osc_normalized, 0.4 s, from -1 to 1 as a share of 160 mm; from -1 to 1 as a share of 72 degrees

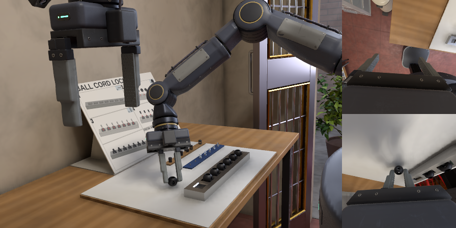R 525 -32 39, -30 40 -87, -80 -60 0, 25. L 418 342 297, 0 0 -100, 0 -100 0, 110. Camera 151 675 369, 45 -87 -20, -89 -45 -5

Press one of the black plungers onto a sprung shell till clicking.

[-0.009, 0.015, 0.112, -0.151, -0.118, 0.000, 0.66, 0.000, 0.000, 0.000, 0.000, 0.000, 0.000, -1.00]
